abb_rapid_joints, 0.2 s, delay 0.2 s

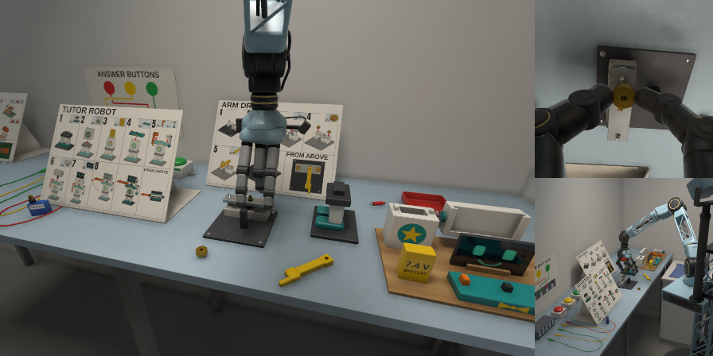R joints 42 49 54 104 -50 55 -165, 713 -45 113, -1 -1 -100, -94 -34 1, 19, tips 0 -22 175, 30 96 176, 0 20 178, -30 95 176. Torso joints 491. Base. Camera 248 -341 369, 78 48 -41, 53 -85 0
MoveAbsJ [42.1,49.1,54.4,104.2,-49.7,54.5,-164.7], vmax, fine, tool0;
g_MoveTo 18.8;
Set_thumb [0.0,-22.2,175.4];
Set_index [30.3,96.3,175.6];
Set_middle [0.0,19.9,177.6];
Set_ring [-30.3,94.9,176.1];
Set_torso [490.7];
Set_base [0.0,0.0,0.0];

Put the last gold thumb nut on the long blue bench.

MoveAbsJ [48.2,44.6,57.3,112.3,-48.7,52.7,-164.0], vmax, fine, tool0;
g_MoveTo 4.2;
Set_thumb [0.0,-11.7,171.7];
Set_index [30.3,95.3,175.9];
Set_middle [0.0,3.3,171.7];
Set_ring [-30.3,95.1,176.1];
Set_torso [491.6];
